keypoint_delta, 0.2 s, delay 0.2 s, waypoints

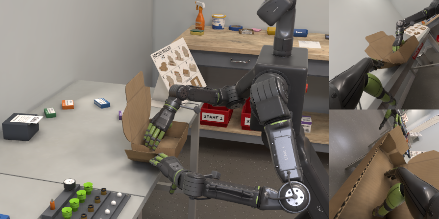R -16 840 1781, -32 94 9, -33 -2 -94, 96, tips 14 -13 122, 21 105 125, 4 106 125, -13 107 122, -28 104 102. L 17 821 1468, -31 74 59, 35 67 -66, 96, tips 15 12 123, 21 -105 124, 4 -107 125, -12 -106 122, -28 -104 102. Base. Camera 1704, 0 36 93, 100 -1 0

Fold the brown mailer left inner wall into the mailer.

R501513503499500491505501505t504506501i503486503m500500500r500500500l500499501 L480464525503488503530536480t500482501i500521501m500520500r500518500l500514506 B500500500
